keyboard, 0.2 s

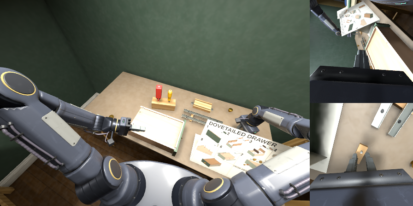R 561 717 334, 0 100 0, -10 0 100, 22. L -62 550 268, 94 34 3, -34 94 -1, 0. Base. Camera 1583, 0 78 63, 100 0 0

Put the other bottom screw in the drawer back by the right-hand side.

R> f13
